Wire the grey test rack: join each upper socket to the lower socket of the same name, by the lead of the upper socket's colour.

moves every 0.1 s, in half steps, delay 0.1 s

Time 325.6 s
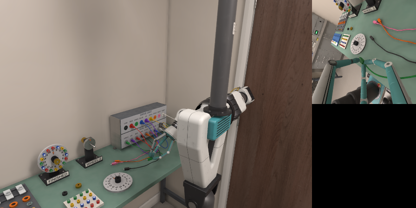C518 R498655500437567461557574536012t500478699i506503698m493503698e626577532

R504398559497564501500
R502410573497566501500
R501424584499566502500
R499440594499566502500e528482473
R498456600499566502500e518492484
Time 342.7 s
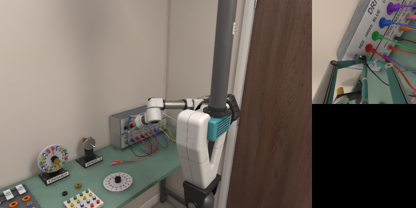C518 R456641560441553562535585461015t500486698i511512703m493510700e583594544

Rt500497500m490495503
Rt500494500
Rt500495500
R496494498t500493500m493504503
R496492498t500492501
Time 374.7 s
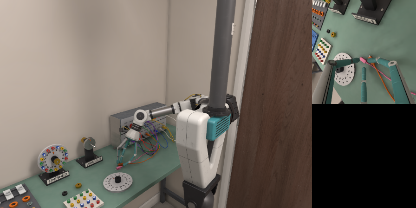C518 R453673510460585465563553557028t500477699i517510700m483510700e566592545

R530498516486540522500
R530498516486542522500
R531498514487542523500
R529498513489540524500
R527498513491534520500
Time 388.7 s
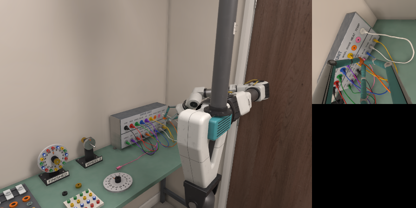C518 R519638597446564555544577454012t500477699i506503698m493502698e637567523

R446524559
R461520537
R476512520
hold
hold
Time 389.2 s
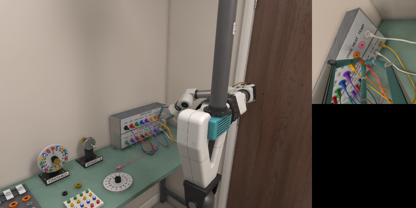C518 R511642606447564556543577454012t500477699i506503698m493502698e629571530

hold
hold
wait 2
R498496504494494493500
R496494509489488486500
R492492512488488488500
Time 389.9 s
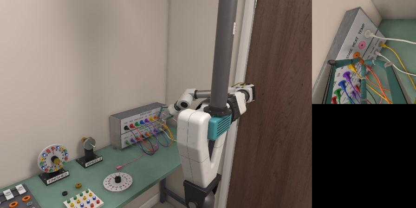C518 R511642607447565555545576453012t500477699i506503698m493502698e628571531

hold
R495494502
R494494499
R492496503
R491496505
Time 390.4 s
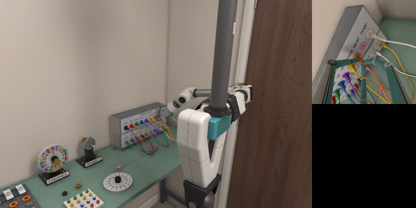C518 R510642608448570549551572452012t500477699i506503698m493502698e625572532

R489496506
R488496508502500501500
R484496510
R481496513504500502500i494497499m509497498
R481494513i491493498m513493497
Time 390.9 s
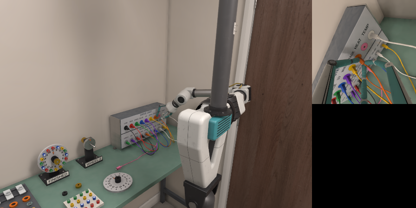C518 R508642610448570549551572452014t500477699i507506699m492506699e623573534

R481494513i487488497m515490496
R482492511i486485495m514486495
R479492512i484482492m515481492
Ri483480490m515477490
hold
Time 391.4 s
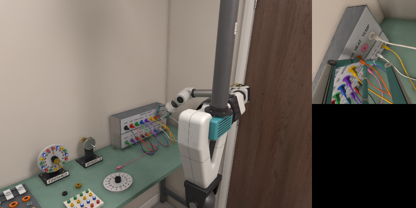C518 R508643612449570549551571452016t500477699i509506701m494508700e621574535

hold
hold
R473486510
R472484509
R470482508
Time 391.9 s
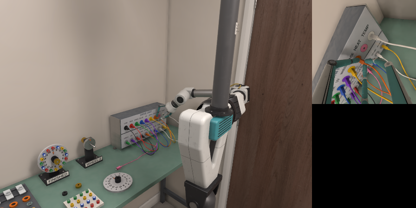C518 R508643612449571549551571452014t500477699i510504700m495506699e621574535

R467482509
hold
Ri489497496m503493498
Ri483494494m504488498
Ri477491491m506482496
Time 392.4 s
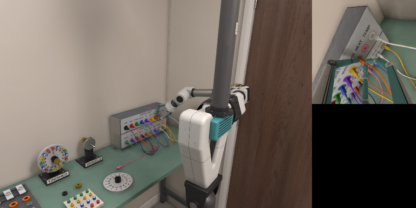C518 R507642612449570550551571452020t500477699i509510700m494512699e620574535

Ri481485491m509475494
Ri484479491m511474493
Ri487475490m512473491
hold
R478490510
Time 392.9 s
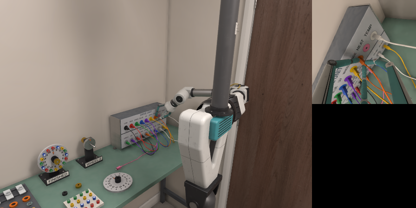C518 R506642611449571549552571452014t500477699i508504698m492504698e620574535

R477486511
R474484512
hold
R472482513
hold
hold
R474484512
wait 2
R489490506
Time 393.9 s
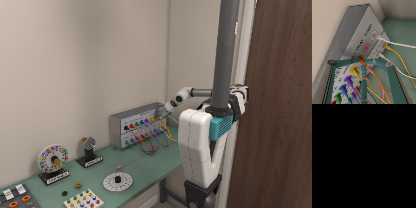C518 R506642611449571549552571452014t500477699i508505698m492505698e620574535

R501496498
R508498493
R509494491
hold
R500490496
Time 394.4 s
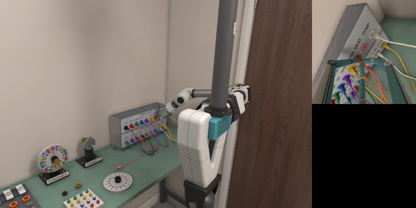C518 R508643610448570549551572453014t500477699i508496697m491496698e622573534

Rt500502500i491511502m511511500
Rt500504500i489514503m514512500
Ri487513502m516511499
Rt500501500i482509498m521507495
Rt500498500i479501493m524501492
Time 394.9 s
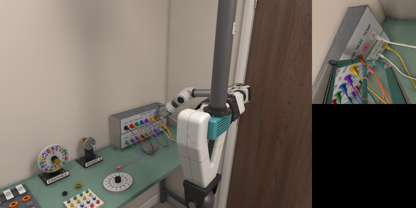C518 R507642611447569550550573453014t500480699i503512702m497509700e623573534

Ri500499496m509504497
Ri508491497m496500499
Ri511489499m491499500
Ri508490500m488499501
Rm491498500
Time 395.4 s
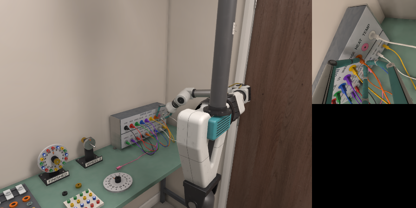C518 R508642611447569550550573453016t500478700i509509699m494508699e623573533

Rm496499500
hold
Rm501500500
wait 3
R510490483
R522482466
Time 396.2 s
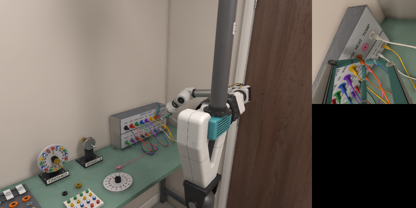C518 R508642610447569550550573453019t500478700i511507699m488506699e623573533

R536470442500496500500
R540464417500490500500
R529466388498476499500
R511472366498462499500e562478451
R483484354497448497500e541488464
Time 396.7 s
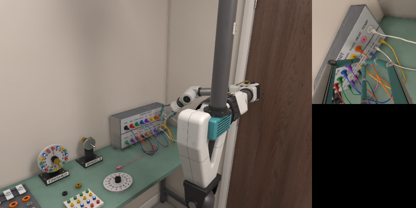C518 R514637593443569544555572458019t500478700i511507699m489506699e635567525

R457494350497438497500
R433506355497434497500
R415514360496430498500
R403520365498430499500
R395526370499428497500
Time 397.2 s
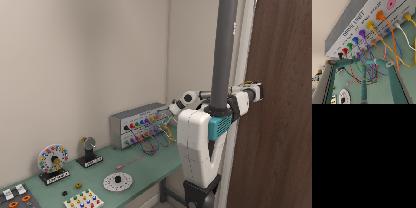C518 R501638564431571515570570485019t500478700i511507699m489506699e633569526

R388530374499428497500
R384534379499428497500
R383538380499430497500
R384544383501430498500
R386550384502430496500e359560552
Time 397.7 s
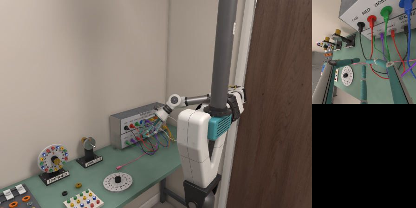C518 R480645540433573484571569516019t500478700i511507699m489506699e618577536

R389560387502432496500e355558543
R396572395503440499500
R407584405503450499500
R429588424503466499500
R451584444
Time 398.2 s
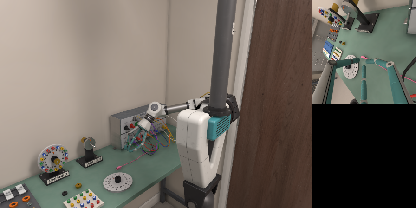C518 R460659518447574459559567545019t500478700i511507699m489506699e589589545

R472568465
R488552479500498500500
R493532490
hold
hold
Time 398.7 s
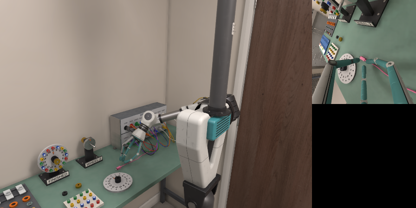C518 R455672512449574456557567548019t500478700i511507699m489506699e579597544

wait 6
R501496498
hold
hold
R491510491500498500500
R483522485502494501500
R480532482
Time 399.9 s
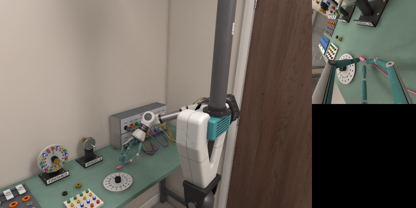C518 R455672513449574456556567548019t500478700i511507699m489506699e578597544

R484532482
R488526483
R490518484
R492510488500500500500
hold
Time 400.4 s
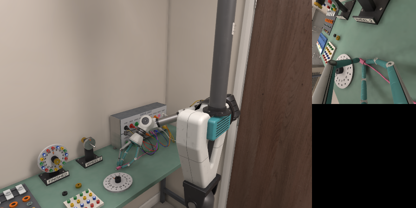C518 R452678510450574455555567550019t500478700i511507699m489506699e574601543

Ri501500500
Ri502501501m499502501
Ri502502501m499503501
Ri503503502m498504502
Ri492497500m509498500
hold
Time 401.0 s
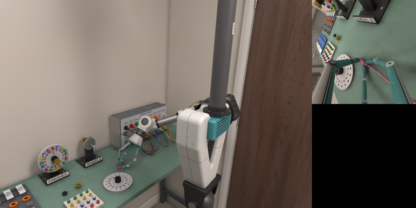C518 R451678509450574455555567550018t500478700i511506699m489506699e573601543

Ri490497499m510497499
Ri487497496m513496496
Ri484497494m515495494
Ri483498494m516496494
hold
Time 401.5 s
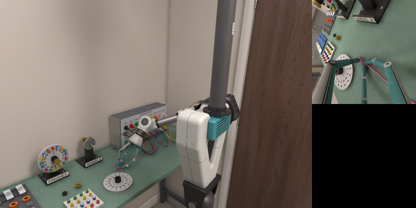C518 R451679509450574455555567550012t500478700i508502700m493502700e573601543

hold
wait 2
R508482493i491499496m507499496
R518464484i487498493m510499494
R537442473i484498493m512499494
R559430463i481498492m517498493
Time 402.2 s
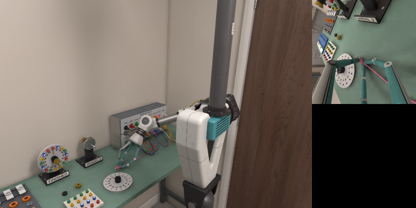C518 R453676508450574455555567550012t500478700i507502698m492503698e575600543

R593436455500502500500i478497492m521497492
R625454452500506500500i476497492m524497492e624450493
R650476457500518500500e657444480
R665492466497532501500e674438461
R672500480497546501500
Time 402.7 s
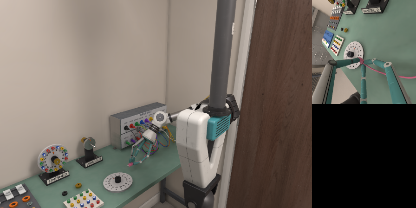C518 R474667501447575459558567547011t500478700i506502699m492503699e594591543

R674502494497556501500
R672498513498562499500
R667496528498564499500
R661494547500566500500
R653492559500566500500e618388387
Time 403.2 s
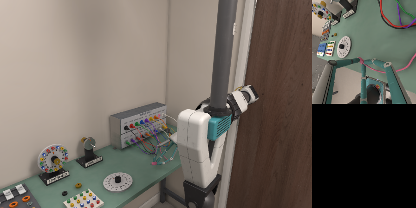C518 R511667506434574485572567517011t500478700i506502699m492503699e635569525

R644488575500566500500e596398388
R628484585500564500500
R600478588500558500500e542416427
R569474585500550500500e507416466
R548470582500544500500e482418492
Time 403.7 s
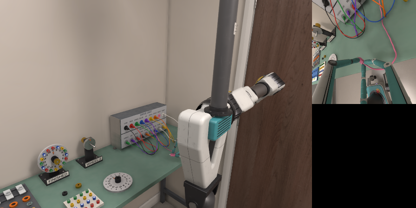C518 R535665523433573511572568488011t500478700i506502699m492503699e648553508

R532460589502546501500e463414509
R521448602502550501500e453412516
R513438616503556499500e442410520
R506428630501560498500e434412520
R498422640503558499500
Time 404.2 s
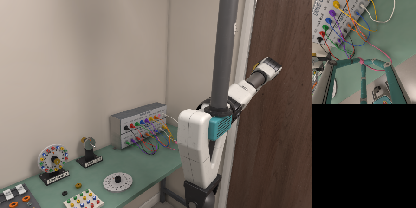C518 R542655545440573532564568464011t500478700i506502699m492503699e641534509

R491418643502548501500
R482420646502534501500
R475424651
R464436655
R452450656
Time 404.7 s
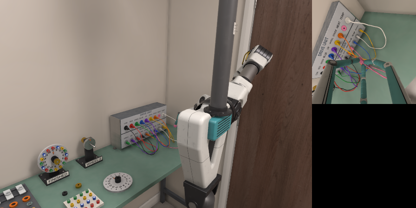C518 R539639579451574547553568449011t500478700i506502699m492503699e627520513

R440468655
R427490649
R421508633
R427522607
R438526577
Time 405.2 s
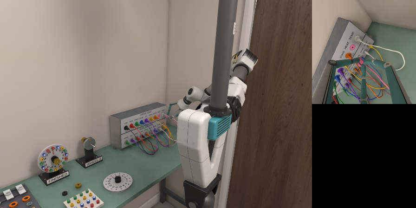C518 R527638606451574547553567449011t500478700i506502699m492503699e617525524

R454524552
R469516530
hold
hold
R498496499
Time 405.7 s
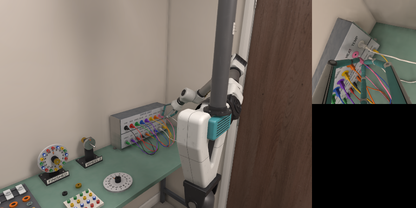C518 R519642615451574547553568449011t500478700i506502699m492503699e608532533

hold
hold
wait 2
R498498499506504505500
R497500503509506509500
R497500503509506509500
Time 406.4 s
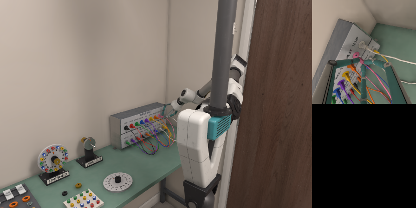C518 R519642616451571550550570450011t500478700i506502699m492503699e609534533

R497496503
R495496502
R495496502
R494496504
R491496505
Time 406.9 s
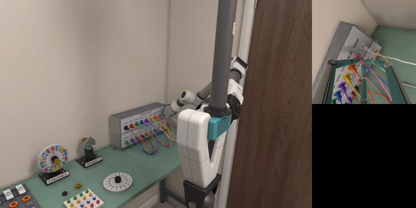C518 R518642617450569552548572450011t500478700i506502699m492503699e610536534

R489494506
R487494509
R483494512i495498498m507498498
R481494513i493496496m511495496
R481494513i489493495m515491494
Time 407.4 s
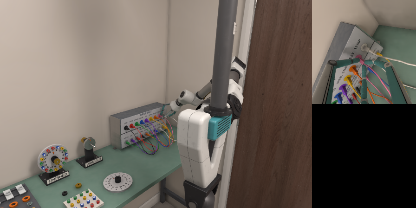C518 R516642619450569552548572450014t500478700i507505700m492506700e608536535

R483492514i484489492m518486492
R483490514i481487491m517483491
R482490516i480486490m516480490
hold
hold
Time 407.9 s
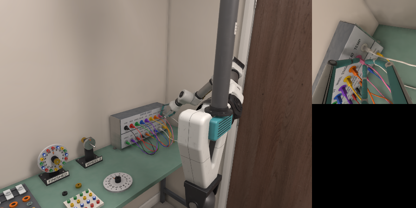C518 R516643619450570551549571449014t500478700i508504698m494506699e606536536

R480486515
hold
hold
R480486515
R483488514
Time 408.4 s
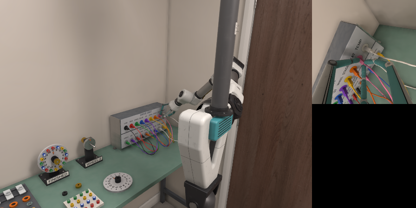C518 R515642620450570551549571450013t500478700i507503697m492504698e605536536

R480488515
R477486516
hold
hold
Ri493497500m507496499
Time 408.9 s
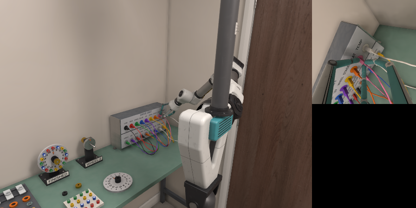C518 R515642620450570551549571449014t500478700i508504698m492505698e605536536

Ri489494500m512493498
Ri490494501m513490498
Ri490489499m512485497
R485498513i487484496m512480494
R493502506i484480491m514475490
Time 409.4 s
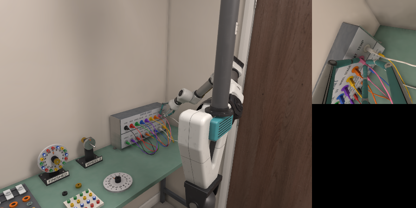C518 R514641620450570551549571450017t500478700i509508701m493508701e604535536

R500504500
R503502497
R504496495
R502492496
R499490497i492508498m511507498
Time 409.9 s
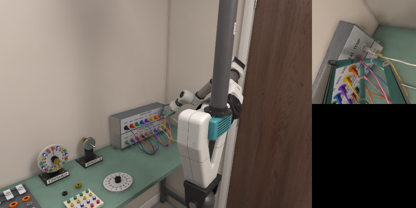C518 R516643619450570551548572450013t500478700i507496699m491497699e607536535

Ri489514496m516511496
Ri489514495m518510495
Ri485511494m522506492
Ri481505493m525500490
Ri476499492m525495489
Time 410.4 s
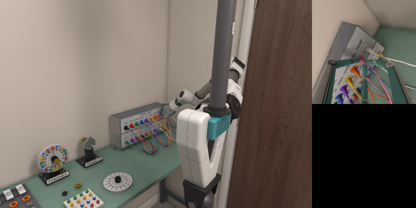C518 R515641619449569552548573451016t500478700i508508698m494508699e608536535

Ri485506493m519502492
Ri487507494m517503493
Ri490509494m515504493
Ri492508496m514504494
Ri494507498m512503495
Ri496504501m511502497
hold
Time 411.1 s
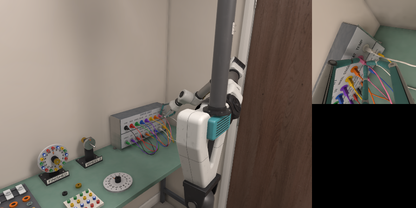C518 R515641619449568553548573451019t500478700i508512696m494510698e608536535

Ri503495503m497498502
Ri505492503m495496503
Ri506490503m494495503
Ri502497501m497498502
Ri498502499m500500499
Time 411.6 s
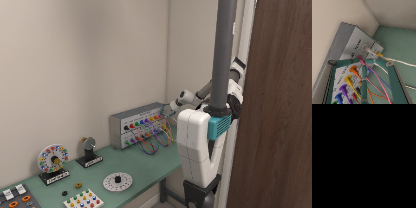C518 R516642619450569552548573450020t500478700i514503700m488506701e608536535

Ri497504499
hold
Ri500501500
R504490491
R512476483
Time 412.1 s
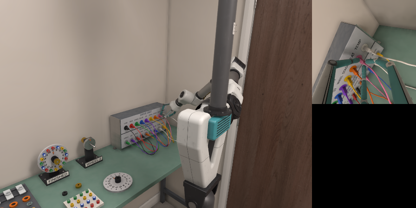C518 R516642619450569552548572450019t500478700i511506699m489507700e608536535

R526458468
R538438451
R552424429
R564414408
R573414388
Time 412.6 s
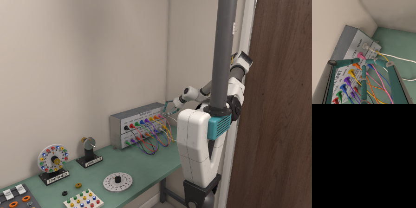C518 R522632611450569552548573451019t500478700i511506699m489507700e613528529

R575418374
R570432376
R559446391
R545462413
R532474435
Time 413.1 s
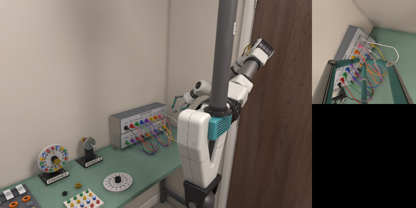C518 R537618587450568553548573451019t500478700i511506699m489507700e628511504

R520484456
hold
hold
hold
hold
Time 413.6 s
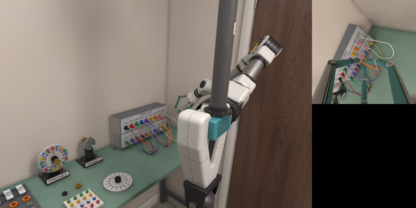C518 R539616582450569552548573451019t500478700i511506699m489507700e631509499

hold
hold
hold
hold
hold
